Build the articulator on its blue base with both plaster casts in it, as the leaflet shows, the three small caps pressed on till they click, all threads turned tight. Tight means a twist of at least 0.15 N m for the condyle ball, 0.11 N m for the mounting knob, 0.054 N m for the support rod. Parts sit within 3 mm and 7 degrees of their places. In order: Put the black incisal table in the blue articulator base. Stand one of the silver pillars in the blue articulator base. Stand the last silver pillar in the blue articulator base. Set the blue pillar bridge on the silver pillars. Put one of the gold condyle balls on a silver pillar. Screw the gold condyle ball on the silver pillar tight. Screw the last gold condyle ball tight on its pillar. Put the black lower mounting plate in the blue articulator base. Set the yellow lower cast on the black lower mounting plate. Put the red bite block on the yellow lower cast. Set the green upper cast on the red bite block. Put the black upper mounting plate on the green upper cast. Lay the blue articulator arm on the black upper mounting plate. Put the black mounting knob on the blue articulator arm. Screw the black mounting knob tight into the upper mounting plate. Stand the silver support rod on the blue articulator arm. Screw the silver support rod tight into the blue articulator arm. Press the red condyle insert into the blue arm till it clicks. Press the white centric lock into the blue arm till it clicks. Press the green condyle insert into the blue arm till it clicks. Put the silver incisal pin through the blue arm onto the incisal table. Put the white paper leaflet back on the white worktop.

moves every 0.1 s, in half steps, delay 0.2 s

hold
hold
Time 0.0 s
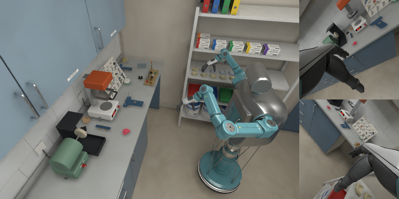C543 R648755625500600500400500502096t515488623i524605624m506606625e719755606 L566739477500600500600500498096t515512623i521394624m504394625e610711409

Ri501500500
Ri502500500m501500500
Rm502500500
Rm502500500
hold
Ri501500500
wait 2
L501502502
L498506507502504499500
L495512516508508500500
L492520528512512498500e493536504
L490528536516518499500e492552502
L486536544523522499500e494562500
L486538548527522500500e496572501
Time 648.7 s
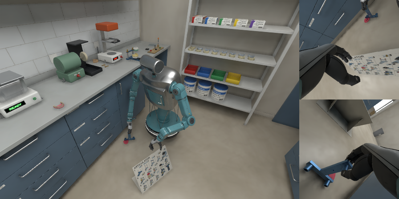C536 R437851565476597493520498402024t515525624i524565625m506565625e451740621 L517787457518596477594476475061t515491624i524416626m506416626e591733495

B500500507
B501499520
B501497534
B502495547
B503494557
B503494564
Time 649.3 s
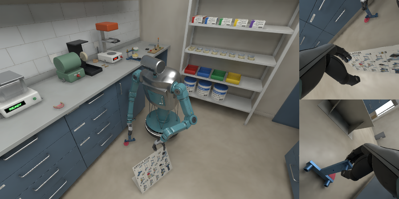C536 R440851554476597490530498405024t515525624i524565625m506565625e448740611 L530786455521596479596476484061t515491624i524416626m506416626e600733500

B503494568
B503494570
B503493570
B503493566
B503494559
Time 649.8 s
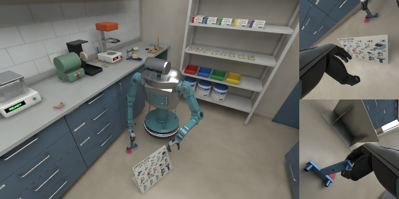C536 R451851528480597484554498416024t515525624i524565625m506565625e445740586 L565787456525596485597476510061t515491624i524416626m506416626e620733518

B502496549
B501497538
B501498525
B501499511
B504505501
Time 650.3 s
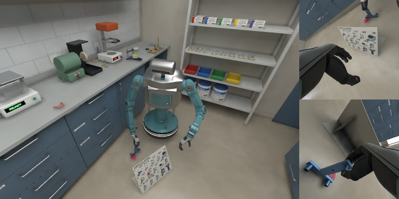C536 R463851513483597481568498426024t515525624i524565625m506565625e446740569 L587787462527596490593476527061t515491624i524416626m506416626e631733533

B512515495
B522527492
B530536491
B535540490
B535540490
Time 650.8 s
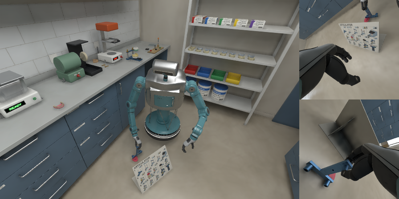C536 R471851505483597481566498425024t515525624i524565625m506565625e455740560 L594786451528596489594476525061t515491624i524416626m506416626e639733521

B531536491
B524529492
Rt502530490 B515518495
hold
hold
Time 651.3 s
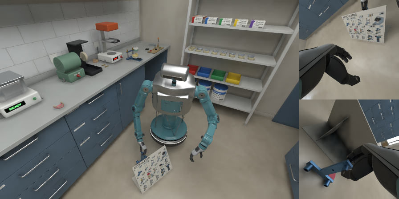C536 R483851489482597482564498423024t515525624i524565625m506565625e469740545 L605787431527596489595476522061t515491624i524416626m506416626e652733500

hold
hold
hold
hold
R502498499499502498500
R505498497497502495500
